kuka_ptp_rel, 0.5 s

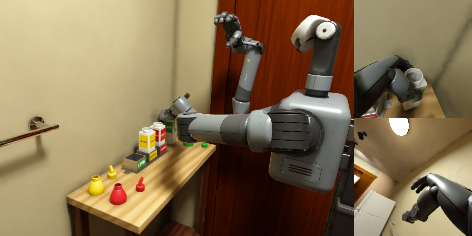R joints 55 13 18 133 92 -72 16, 368 -40 572, -4 95 -32, 12 32 94, 68, tips 17 4 124, 27 89 125, 6 89 125, -16 89 121. L joints 79 11 -77 62 37 -44 116, 713 -222 127, 15 -65 -74, -97 -22 0, 54, tips 17 -12 123, 27 -82 125, 6 -82 124, -16 -82 121. Torso joints 614. Base. Camera 18 837 521, 51 -82 -28, -84 -54 4

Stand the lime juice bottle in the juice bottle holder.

R: PTP_REL {A1 -0.02, A2 -0.02, A3 -0.02, A4 -0.07, A5 0.00, A6 0.00, A7 -0.07}
R: GRIP(68.9)
L: PTP_REL {A1 7.38, A2 6.16, A3 6.01, A4 6.22, A5 11.60, A6 -7.01, A7 -8.27}
L: GRIP(37.8)
L: SET_thumb({thumb_x 0.9, thumb_y -4.3, thumb_z -1.2})
L: SET_index({index_x -0.1, index_y 5.6, index_z -1.1})
L: SET_middle({middle_x 0.0, middle_y 3.9, middle_z -0.3})
L: SET_ring({ring_x 0.0, ring_y 1.6, ring_z -0.3})
